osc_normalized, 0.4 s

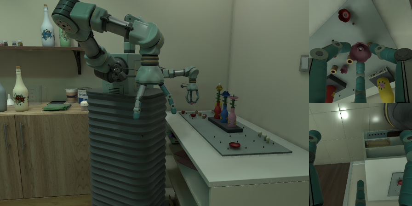R 388 -426 280, 0 0 -100, 0 100 0, 142, tips 0 -82 147, 71 41 147, -71 41 147. L 155 689 115, 0 0 -100, -48 88 0, 38, tips 0 27 146, 25 -14 146, -23 -13 147. Base. Camera 766 -1101 451, -46 87 -19, 88 47 1

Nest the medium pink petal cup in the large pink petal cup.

[0.001, -0.002, -0.001, 0.000, 0.000, 0.000, -1.00, 0.000, 0.000, 0.000, 0.000, 0.000, 0.000, 0.000, 0.000, 0.000, 0.376, -0.306, 0.296, 0.003, -0.003, -0.072, 0.67, 0.000, 0.000, 0.000, -0.007, -0.007, -0.002, 0.000, 0.000, 0.000, 0.000, 0.000, 0.000]
